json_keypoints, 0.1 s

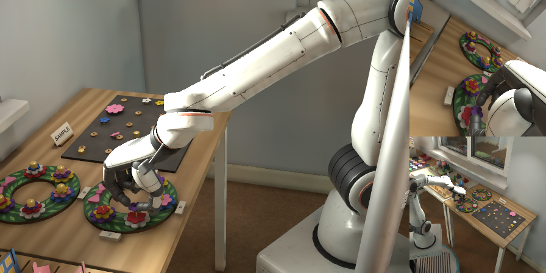R 382 354 43, 1 0 -100, 96 29 1, 9, tips 25 43 155, 25 85 157, 9 62 98, -14 58 87, -31 57 79. Base. Camera -297 754 683, 64 -57 -52, -67 -74 -2
{"arm": {"points": [381.3, 353.6, 162.7, 368.0, 349.6, 42.6, 395.9, 357.9, 42.8], "thumb": [24.9, 43.2, 154.6], "index": [25.3, 85.5, 156.7], "middle": [9.1, 61.7, 97.7], "ring": [-14.5, 57.9, 87.3], "little": [-30.7, 56.8, 78.8]}, "base": [0.0, 0.0, 0.000]}

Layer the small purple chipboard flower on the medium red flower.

{"arm": {"points": [381.5, 353.8, 158.7, 369.4, 350.2, 38.6, 395.0, 357.9, 38.8], "thumb": [25.1, 45.0, 153.9], "index": [25.4, 84.4, 156.2], "middle": [9.0, 61.7, 97.6], "ring": [-14.3, 58.2, 87.6], "little": [-29.5, 56.9, 79.0]}, "base": [0.1, 0.2, 0.000]}
